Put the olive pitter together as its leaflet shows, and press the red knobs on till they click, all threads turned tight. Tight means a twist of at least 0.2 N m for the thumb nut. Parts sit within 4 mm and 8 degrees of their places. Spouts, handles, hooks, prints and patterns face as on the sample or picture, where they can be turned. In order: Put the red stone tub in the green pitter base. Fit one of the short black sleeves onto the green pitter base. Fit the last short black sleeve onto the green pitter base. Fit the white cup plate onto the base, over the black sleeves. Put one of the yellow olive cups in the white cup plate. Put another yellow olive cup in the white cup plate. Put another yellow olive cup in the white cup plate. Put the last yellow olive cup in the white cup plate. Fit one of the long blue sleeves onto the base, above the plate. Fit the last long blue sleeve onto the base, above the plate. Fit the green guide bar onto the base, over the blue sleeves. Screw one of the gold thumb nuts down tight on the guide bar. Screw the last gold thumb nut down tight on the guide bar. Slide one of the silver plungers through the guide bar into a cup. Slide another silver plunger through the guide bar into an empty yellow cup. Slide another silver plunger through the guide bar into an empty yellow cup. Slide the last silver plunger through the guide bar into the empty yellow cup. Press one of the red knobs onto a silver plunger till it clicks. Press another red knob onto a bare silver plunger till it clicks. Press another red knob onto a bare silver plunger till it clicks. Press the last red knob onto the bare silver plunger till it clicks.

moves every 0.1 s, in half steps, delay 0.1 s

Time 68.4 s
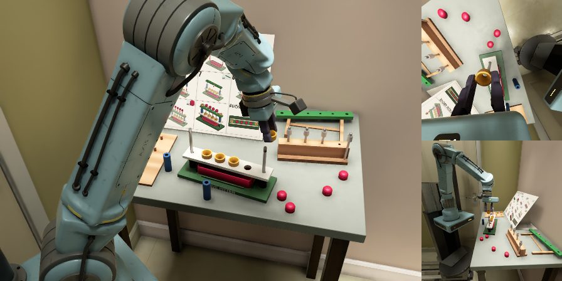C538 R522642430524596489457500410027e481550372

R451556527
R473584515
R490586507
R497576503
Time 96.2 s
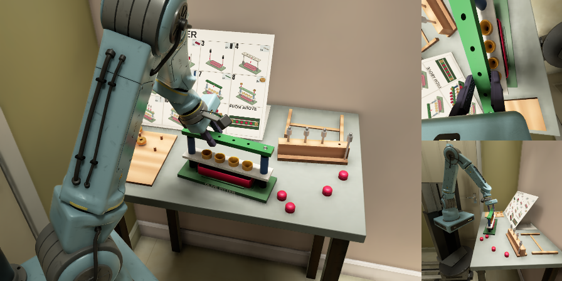C538 R494656444541591507459526413029e473550384

R500510500
hold
hold
hold
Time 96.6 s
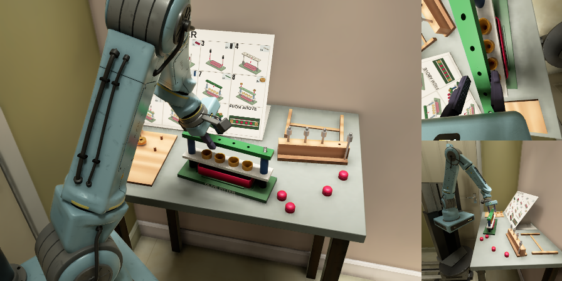C538 R494658444541591507459526413039e474550385

hold
R499500499
R497496497
R493486496
R489476497
R486462497
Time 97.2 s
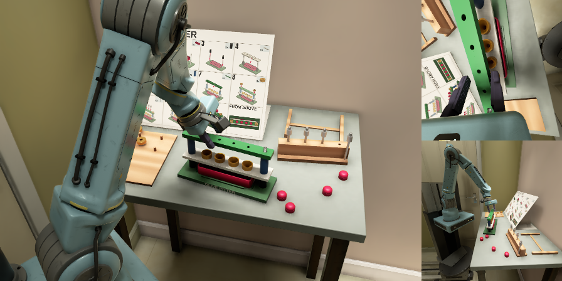C538 R493656443541591507459526413039e473549384

R483454499500498500500
R480460508500490503500
R474468522498480507500
R462480535495466510500
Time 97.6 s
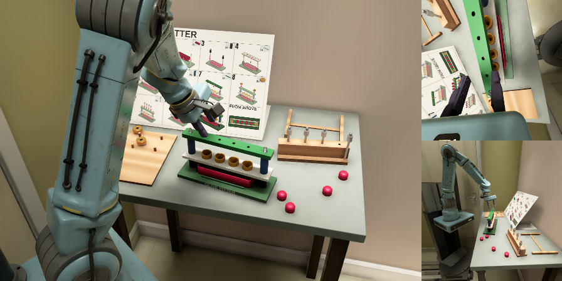C538 R489647444539591509463525410039e467546379

R446490545494456514500e520508506
R440504550492450515500e533516518
R439516549491448514500e540524531
R436532551491448514500
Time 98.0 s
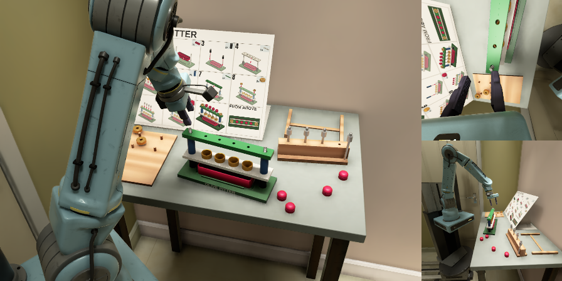C538 R478646454526595516494518402039e470547380

R437546550490450512500
R439558549488450511500
R437562547488450511500
R439564546487450509500
